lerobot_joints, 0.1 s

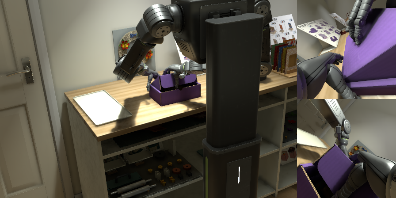R joints 12 25 -60 110 -30 -45 59, 449 18 955, 47 21 -86, 78 35 52, 74, tips 14 -20 99, 21 69 107, 2 66 107, -11 60 103, -24 80 90. L joints 36 19 -44 65 74 -61 -45, 529 63 895, -17 -14 -98, -44 90 -5, 81, tips 12 19 99, 20 -96 100, 3 -98 101, -11 -98 97, -24 -95 81. Torso joints 882. Base. Camera -1139 696 1597, 87 -30 -40, -36 -93 -7
{"right_j1.pos": 12.4, "right_j2.pos": 25.0, "right_j3.pos": -59.7, "right_j4.pos": 110.2, "right_j5.pos": -30.2, "right_j6.pos": -45.2, "right_j7.pos": 59.3, "right_grip.pos": 92, "right_thumb_x.pos": 14.1, "right_thumb_y.pos": -19.6, "right_thumb_z.pos": 98.9, "right_index_x.pos": 21.0, "right_index_y.pos": 68.9, "right_index_z.pos": 106.6, "right_middle_x.pos": 2.5, "right_middle_y.pos": 65.8, "right_middle_z.pos": 107.4, "right_ring_x.pos": -11.5, "right_ring_y.pos": 60.0, "right_ring_z.pos": 103.4, "right_little_x.pos": -23.9, "right_little_y.pos": 79.6, "right_little_z.pos": 90.1, "left_j1.pos": 35.9, "left_j2.pos": 19.5, "left_j3.pos": -43.6, "left_j4.pos": 65.3, "left_j5.pos": 73.6, "left_j6.pos": -60.9, "left_j7.pos": -44.8, "left_grip.pos": 100, "left_thumb_x.pos": 12.4, "left_thumb_y.pos": 18.8, "left_thumb_z.pos": 98.6, "left_index_x.pos": 19.6, "left_index_y.pos": -96.1, "left_index_z.pos": 100.4, "left_middle_x.pos": 3.4, "left_middle_y.pos": -98.0, "left_middle_z.pos": 100.6, "left_ring_x.pos": -10.6, "left_ring_y.pos": -98.2, "left_ring_z.pos": 97.3, "left_little_x.pos": -23.8, "left_little_y.pos": -94.9, "left_little_z.pos": 80.7, "t1.pos": 881.9, "forward.pos": 0.0, "left.pos": 0.0, "turn_left.pos": 0.0}

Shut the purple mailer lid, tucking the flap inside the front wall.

{"right_j1.pos": 12.6, "right_j2.pos": 25.1, "right_j3.pos": -60.0, "right_j4.pos": 110.2, "right_j5.pos": -29.4, "right_j6.pos": -45.5, "right_j7.pos": 58.9, "right_grip.pos": 65, "right_thumb_x.pos": 12.2, "right_thumb_y.pos": -16.5, "right_thumb_z.pos": 99.8, "right_index_x.pos": 19.8, "right_index_y.pos": 54.9, "right_index_z.pos": 104.6, "right_middle_x.pos": 2.6, "right_middle_y.pos": 55.6, "right_middle_z.pos": 105.5, "right_ring_x.pos": -10.7, "right_ring_y.pos": 48.7, "right_ring_z.pos": 100.8, "right_little_x.pos": -23.7, "right_little_y.pos": 79.7, "right_little_z.pos": 90.2, "left_j1.pos": 35.9, "left_j2.pos": 19.5, "left_j3.pos": -43.6, "left_j4.pos": 65.3, "left_j5.pos": 73.6, "left_j6.pos": -60.9, "left_j7.pos": -44.8, "left_grip.pos": 99, "left_thumb_x.pos": 13.2, "left_thumb_y.pos": 18.9, "left_thumb_z.pos": 98.6, "left_index_x.pos": 17.6, "left_index_y.pos": -97.1, "left_index_z.pos": 99.4, "left_middle_x.pos": 3.4, "left_middle_y.pos": -97.9, "left_middle_z.pos": 100.6, "left_ring_x.pos": -10.5, "left_ring_y.pos": -98.0, "left_ring_z.pos": 98.0, "left_little_x.pos": -23.8, "left_little_y.pos": -95.1, "left_little_z.pos": 80.9, "t1.pos": 881.8, "forward.pos": 0.2, "left.pos": 0.2, "turn_left.pos": 0.0}
